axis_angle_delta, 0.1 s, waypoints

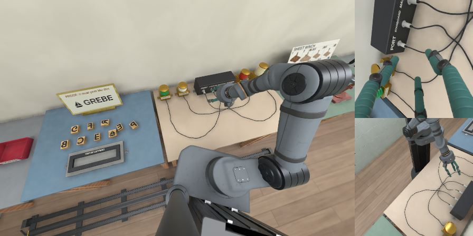R 547 68 150, 48 26 -84, 5 -96 -27, 70. Base. Camera 2 184 795, 45 11 -89, 24 -97 0

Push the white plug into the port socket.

done
